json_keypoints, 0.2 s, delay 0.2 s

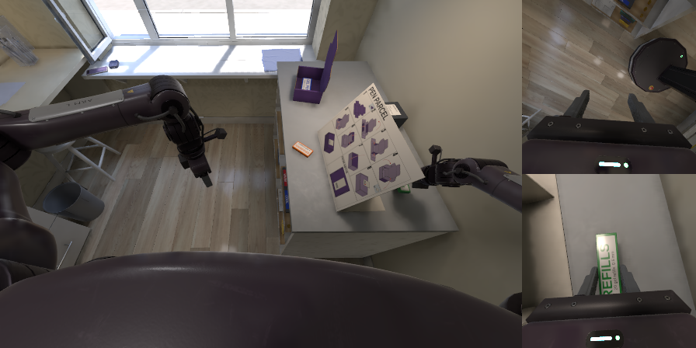R 551 -536 824, 47 -1 -88, -1 -100 0, 39. L 432 213 953, 0 0 -100, -87 -50 0, 71. Base. Camera 126 3 1484, 51 4 -86, 8 -100 0
{"right": {"points": [495.1, -535.4, 929.8, 551.7, -506.7, 823.7, 550.9, -565.9, 823.7]}, "left": {"points": [432.3, 212.7, 1072.9, 392.6, 190.5, 952.8, 471.8, 235.9, 952.9]}, "base": [0.0, 0.0, 0.000]}

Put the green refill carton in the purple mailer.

{"right": {"points": [403.8, -562.7, 975.6, 460.8, -535.3, 869.8, 459.8, -592.0, 869.8]}, "left": {"points": [430.4, 212.9, 1073.7, 390.9, 190.7, 953.6, 470.0, 236.0, 953.8]}, "base": [0.1, 0.1, 0.000]}
